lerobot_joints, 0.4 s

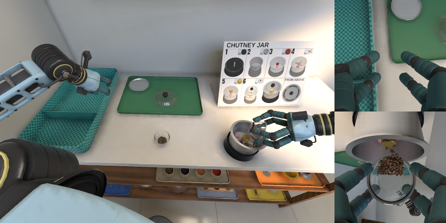R joints 56 32 -47 76 -72 82 21, 525 -62 137, -15 81 -57, -98 -18 0, 50, tips 19 -32 131, 19 35 131, -19 26 130, -19 -24 130. L joints 109 124 -98 135 -112 74 -53, 363 504 175, 52 24 -82, 42 -91 0, 29, tips 19 22 131, 19 -23 131, -19 -22 131, -19 22 131. Torso joints 685. Base. Head 32 48. Camera 119 44 544, 56 36 -74, 54 -84 0
{"right_j1.pos": 55.8, "right_j2.pos": 32.4, "right_j3.pos": -47.0, "right_j4.pos": 76.1, "right_j5.pos": -72.2, "right_j6.pos": 82.5, "right_j7.pos": 21.0, "right_grip.pos": 45, "right_thumb_x.pos": 18.9, "right_thumb_y.pos": -31.5, "right_thumb_z.pos": 130.8, "right_index_x.pos": 18.6, "right_index_y.pos": 35.2, "right_index_z.pos": 130.9, "right_middle_x.pos": -18.6, "right_middle_y.pos": 26.5, "right_middle_z.pos": 129.9, "right_ring_x.pos": -18.6, "right_ring_y.pos": -24.5, "right_ring_z.pos": 129.7, "left_j1.pos": 109.2, "left_j2.pos": 123.8, "left_j3.pos": -97.9, "left_j4.pos": 134.5, "left_j5.pos": -112.4, "left_j6.pos": 74.5, "left_j7.pos": -53.4, "left_grip.pos": 26, "left_thumb_x.pos": 18.5, "left_thumb_y.pos": 22.4, "left_thumb_z.pos": 131.2, "left_index_x.pos": 18.6, "left_index_y.pos": -22.6, "left_index_z.pos": 131.3, "left_middle_x.pos": -18.6, "left_middle_y.pos": -22.3, "left_middle_z.pos": 131.3, "left_ring_x.pos": -18.6, "left_ring_y.pos": 22.3, "left_ring_z.pos": 130.9, "t1.pos": 685.3, "forward.pos": 0.0, "left.pos": 0.0, "turn_left.pos": 0.0, "pan.pos": 32.4, "tilt.pos": 48.0}

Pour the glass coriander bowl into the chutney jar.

{"right_j1.pos": 49.7, "right_j2.pos": 31.2, "right_j3.pos": -41.2, "right_j4.pos": 69.7, "right_j5.pos": -62.5, "right_j6.pos": 83.3, "right_j7.pos": 11.0, "right_grip.pos": 32, "right_thumb_x.pos": 18.6, "right_thumb_y.pos": -15.3, "right_thumb_z.pos": 127.3, "right_index_x.pos": 18.6, "right_index_y.pos": 11.4, "right_index_z.pos": 125.8, "right_middle_x.pos": -18.6, "right_middle_y.pos": 15.6, "right_middle_z.pos": 127.1, "right_ring_x.pos": -18.6, "right_ring_y.pos": -18.3, "right_ring_z.pos": 128.4, "left_j1.pos": 109.2, "left_j2.pos": 123.8, "left_j3.pos": -97.9, "left_j4.pos": 134.5, "left_j5.pos": -112.4, "left_j6.pos": 74.5, "left_j7.pos": -53.4, "left_grip.pos": 26, "left_thumb_x.pos": 18.5, "left_thumb_y.pos": 22.4, "left_thumb_z.pos": 131.2, "left_index_x.pos": 18.6, "left_index_y.pos": -22.5, "left_index_z.pos": 131.3, "left_middle_x.pos": -18.6, "left_middle_y.pos": -22.6, "left_middle_z.pos": 131.4, "left_ring_x.pos": -18.6, "left_ring_y.pos": 21.6, "left_ring_z.pos": 131.2, "t1.pos": 685.4, "forward.pos": 0.0, "left.pos": 0.0, "turn_left.pos": 0.0, "pan.pos": 32.3, "tilt.pos": 47.9}
